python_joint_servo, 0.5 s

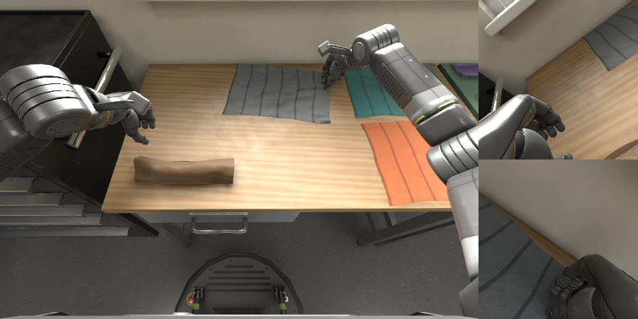R joints 72 34 -56 61 49 -60 26, 707 -289 795, 2 4 -100, 100 -5 1, 13, tips 16 34 124, 21 61 125, 4 62 124, -12 58 121, -27 59 109. L joints 54 56 -40 134 49 -93 60, 435 215 882, 0 -7 -100, -100 0 0, 30, tips 15 -24 124, 21 -69 125, 4 -69 125, -12 -70 121, -27 -72 110. Torso joints 204. Base. Head 0 52. Camera 131 1 1273, 51 0 -86, 0 -100 0
right.servo_j([1.261, 0.591, -0.978, 1.066, 0.856, -1.046, 0.455])
right.gripper.move(0.013)
right.move_thumb(0.016, 0.034, 0.124)
right.move_index(0.021, 0.061, 0.125)
right.move_middle(0.004, 0.062, 0.124)
right.move_ring(-0.012, 0.058, 0.121)
right.move_little(-0.027, 0.059, 0.109)
left.servo_j([0.943, 0.980, -0.692, 2.347, 0.858, -1.626, 1.039])
left.gripper.move(0.030)
left.move_thumb(0.015, -0.024, 0.124)
left.move_index(0.021, -0.069, 0.125)
left.move_middle(0.004, -0.069, 0.125)
left.move_ring(-0.012, -0.070, 0.121)
left.move_little(-0.027, -0.072, 0.110)
torso.move(0.204)
base.move(0.000, 0.000, 0.000)
head.move(0.000, 0.907)

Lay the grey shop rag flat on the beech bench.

right.servo_j([1.260, 0.593, -0.978, 1.069, 0.856, -1.052, 0.455])
right.gripper.move(0.047)
right.move_thumb(0.014, 0.012, 0.126)
right.move_index(0.021, 0.083, 0.126)
right.move_middle(0.004, 0.078, 0.126)
right.move_ring(-0.013, 0.082, 0.122)
right.move_little(-0.028, 0.083, 0.110)
left.servo_j([0.938, 0.962, -0.700, 2.325, 0.813, -1.594, 1.032])
left.gripper.move(0.056)
left.move_thumb(0.015, -0.009, 0.124)
left.move_index(0.021, -0.084, 0.125)
left.move_middle(0.004, -0.084, 0.125)
left.move_ring(-0.012, -0.084, 0.122)
left.move_little(-0.028, -0.087, 0.110)
head.move(-0.002, 0.906)
